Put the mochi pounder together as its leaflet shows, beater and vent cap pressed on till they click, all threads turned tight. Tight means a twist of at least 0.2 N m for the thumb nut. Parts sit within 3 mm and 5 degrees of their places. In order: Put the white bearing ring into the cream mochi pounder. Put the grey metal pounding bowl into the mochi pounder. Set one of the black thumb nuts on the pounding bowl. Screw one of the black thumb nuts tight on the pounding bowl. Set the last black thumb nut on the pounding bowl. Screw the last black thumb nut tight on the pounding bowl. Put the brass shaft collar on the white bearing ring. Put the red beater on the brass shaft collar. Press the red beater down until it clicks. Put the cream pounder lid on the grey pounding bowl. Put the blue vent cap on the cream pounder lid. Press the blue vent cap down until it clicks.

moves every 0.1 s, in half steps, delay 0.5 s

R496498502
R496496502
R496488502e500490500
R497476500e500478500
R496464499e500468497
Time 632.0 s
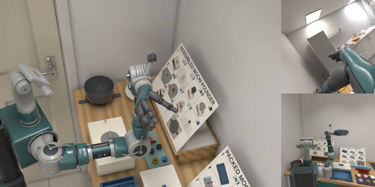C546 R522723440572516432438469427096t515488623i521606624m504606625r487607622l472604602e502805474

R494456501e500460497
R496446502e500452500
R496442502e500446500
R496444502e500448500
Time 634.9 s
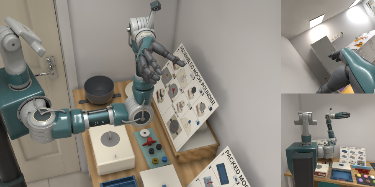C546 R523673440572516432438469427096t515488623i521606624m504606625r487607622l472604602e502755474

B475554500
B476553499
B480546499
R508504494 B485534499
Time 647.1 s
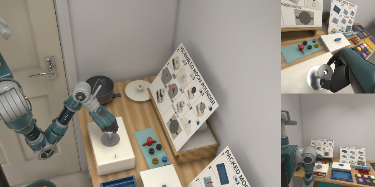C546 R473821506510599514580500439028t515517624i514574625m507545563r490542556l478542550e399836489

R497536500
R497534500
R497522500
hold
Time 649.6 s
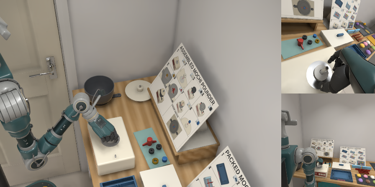C546 R472831504511598515579500439040t515509624i515584626m507544574r490540563l478539557e392838479

Rt500498500i501504500m499500504r500500501
Rt500491501i503511501m499503521r500498512l500499504
Rt500484500i505516500m498524542r498512541l500501526
R497498500t500483499i505513499m498555544r496539553l497524546
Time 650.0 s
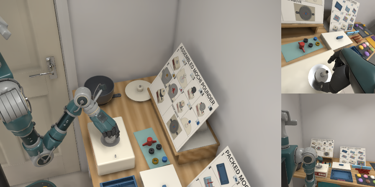C546 R473827506511598514580500439040t515509624i515584626m507544574r490540566l479539559e397837483

Rt500488498i503510498m499552527r497564539l492559538
Rm500537507r500547515l493562514
Rm500516499r501524500
Rr501512498l500514494
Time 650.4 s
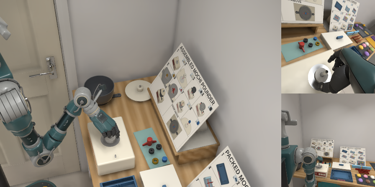C546 R473827506511598514580500439045t515506625i516589626m506543582r490539569l479538561e397837483

R497494503t500502501i500498501m500497500r500503498l500498501
R497468510504502498500t500508501i500492501m500489500r500494499l500492504
R495442525510502498500t500512501i500489501m500487500r500490499l500491504e523486560
R493438556517502495500t500513501i501488500m500488500r500489500l501491504e513480585
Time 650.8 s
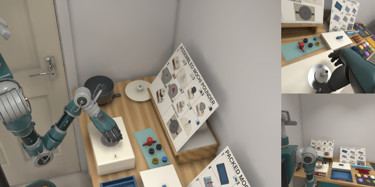C546 R473827506511598514580500439096t515488623i521605624m504599626r487595624l472590608e397837483

R489452586523502493500i501489500m500487501r500488500l501492502e502480579
R486472605526502493500i500488500m500488500r500488500l500489501e503488547
R487486608526500493500t500503498i500488500m500488500r500488500l500487500e510494519
R487494608525500492500t500508499i500488500m500488500r500488500l500488500e516498503
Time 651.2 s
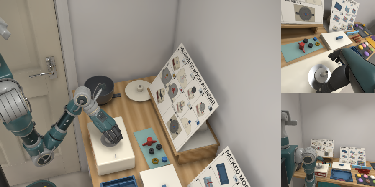C546 R473824507511598515579500439096t515490624i520602625m504600625r488600622l472599605e399837484

R487500608525500492500t500510500i500489500m500495500r500494500l500494500e519498495
R487502611525500492500t500512500i500495500m500495500r500495500l500497500e528496492
R487504611525500492500t500511500i500497500r500497500e534494489
R487508611526498490500t500504500i500497500m500497500e537494489
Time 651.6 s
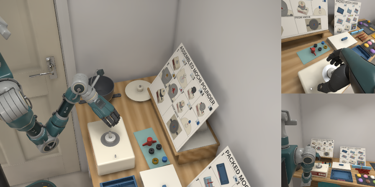C546 R472814523515594530579507438066t515504625i521586625m504583626r488585622l473586609e401833499

R487516608526498490500t501514497i500490498m500495498e541494487
R486532602524498489500t500503500i500499500m500501500e535496482
R488546594524498489500i500503500m500502500e510502485
R490564566520496491500i500505501m500502501e492508475
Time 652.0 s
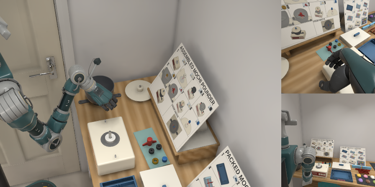C546 R470813546520587545579513440044t515514625i521573625m504574625r488575622l473575609e405832499

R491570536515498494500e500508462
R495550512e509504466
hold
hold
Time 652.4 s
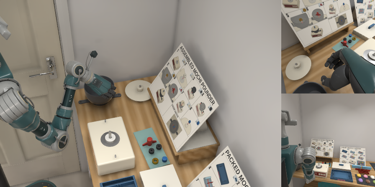C546 R468816569526576560581517443026t516526623i521566624m504569624r488572622l473574609e413831497

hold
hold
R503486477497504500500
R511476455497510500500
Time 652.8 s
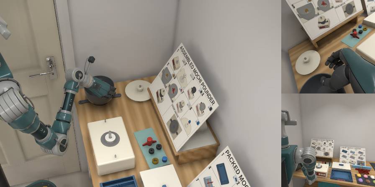C546 R467828579528568567582519446033t515523624i521571625m504571625r488572622l473574609e413832491

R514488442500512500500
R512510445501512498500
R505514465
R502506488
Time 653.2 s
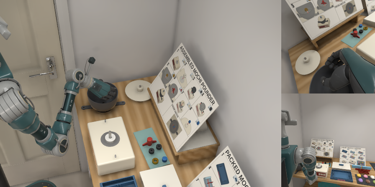C546 R467828579528568568582520446033t515523624i521571625m504571625r488572622l473574609e413832491

hold
hold
hold
hold
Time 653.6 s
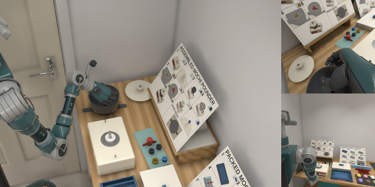C546 R470827569533568565578519440033t515523624i521571625m504571625r488572622l473574609e412833485

R505498494500504500500e508498499
R513500490500510500500e510498500
R520502488500512500500
R518504491500512500500
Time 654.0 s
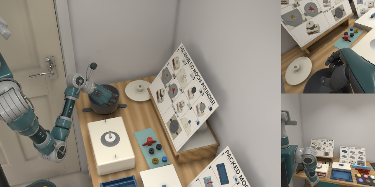C546 R471828567534568565577519440033t515523624i521571625m504571625r488572622l473574609e412834484

R509504495
hold
hold
hold
R492522494
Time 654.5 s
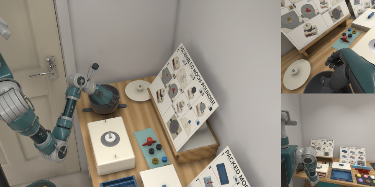C546 R474828565537568563574519436033t515523624i521571625m504571625r488572622l473574609e413833484

R487544487e496504463
R486552483e508502452
R487548484e518496453
R489542488e519494461
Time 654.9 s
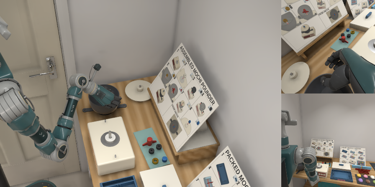C546 R476828565539568562572519433033t515523624i521571625m504571625r488572622l473574609e413833485

R491532492e512496473
R493518496e503500487
Re501500496
hold
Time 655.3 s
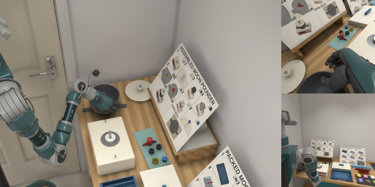C546 R474836562539568562572519433033t515523624i521571625m504571625r488572622l473574609e413834479

hold
Rt500503500i500497500m500497500r500497500l500497500
Rt500505500i500495500m500495500r500495500l500495500
Rt500505500i500495500m500495500r500495500l500495500
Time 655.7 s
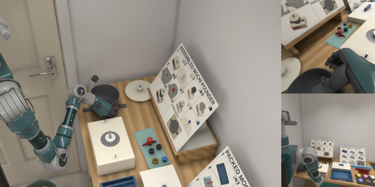C546 R472842561539568562572520433033t515523624i521571625m504571625r488572622l473574609e415833473

Rt500505500i500494500m500495500r500495500l500495500
Rt500504500i500494500m500495500r500495500l500495500
Rt500504500i500494500m500495500r500495500l500495500
R497500500t500504500i500494500m500495500r500495500l500495500
Rt499504500i500494500m500495500r500495500l500495500
Rt499505500i500494500m500495500r500495500l500495500
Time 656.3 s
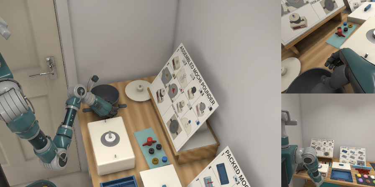C546 R472842561539568562572520433025t515527624i521567626m504567625r488568622l472570609e415833473

Rt500505500i500494500m500495500r500495500l500495500
Rt500505500i500495500m500495500r500495500l500495500
Rt500505500i500499499m500495500r500495500l500495500
Rt500501500i500496499m500499500r500495500l500495500
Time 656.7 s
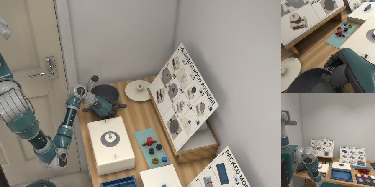C546 R472842561539568562572520433013t516532624i521559626m504560625r488561622l472564609e415833473

Rt502515494i499489495m500496497r500493500l501493500
Rt504529486i498483492m501493495
Rt505538478i497479489m501491494r501494497
Ri497481490m501493496r501493497
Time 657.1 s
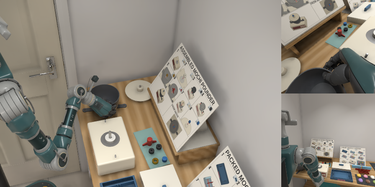C546 R473842560539568562572520433002t515537625i521554627m504554626r488555622l472557609e415833472

Rm500494497r501494497
Ri497479489m500493497
R498496499t505536480r502493496
hold
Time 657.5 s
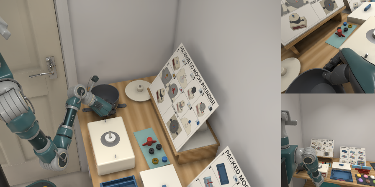C546 R473843560539568562572520433000t515538625i522551626m504552625r487550623l472551609e415833472

hold
R499468504503496500500
R499440507503488500500
R502426510502476501500e538486498
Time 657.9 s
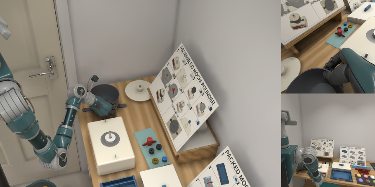C546 R472843561539568562572519433000t515539624i521552626m505552624r487549622l473548609e415833473

R505430509502466501500e545480486
R509438505502462501500e547478474
R510448498502462501500e543476466
R512456489500462503500e542476455
R514458480503460503500e540472445
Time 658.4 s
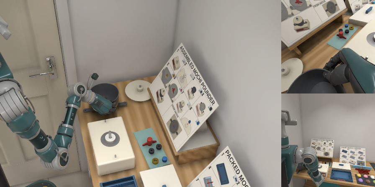C546 R473837561537568563575519436000t515539624i521551626m505552624r487551622l473548609e417833473

R516458471503460503500e539468436
R516460464503462503500e537462432
R517460460500462503500e535456428
R517460454500462503500e532450426
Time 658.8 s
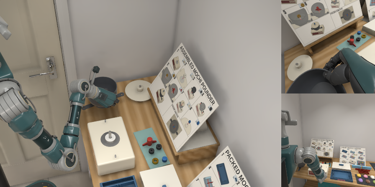C546 R474825563520569570588518457000t515539624i521551626m505552624r487551622l473548609e426828469

R518458450502462501500
R517458447503462503500
R517460444502460504500i498480490m500493497r502491495
R516462443500460503500
